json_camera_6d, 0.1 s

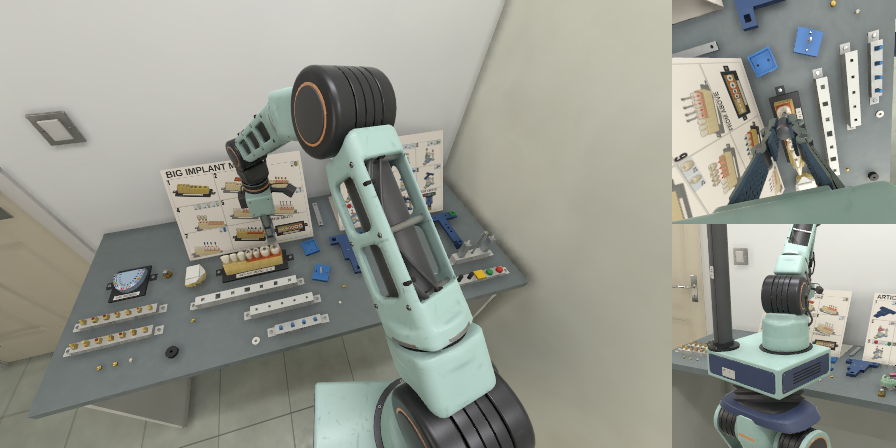R -195 28 786, 0 68 74, 27 71 -65, 17. Base. Camera 742, 0 -67 -74
{"arm": {"position": [-0.195, 0.028, 0.786], "rotation": [0.962, -0.202, 0.182, 0.272, 0.710, -0.650], "gripper": 0.017}, "base": [0.000, 0.000, 0.000]}

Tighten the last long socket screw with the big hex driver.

{"arm": {"position": [-0.195, 0.029, 0.785], "rotation": [0.740, -0.495, 0.455, 0.673, 0.551, -0.494], "gripper": 0.000}, "base": [0.000, 0.000, 0.000]}
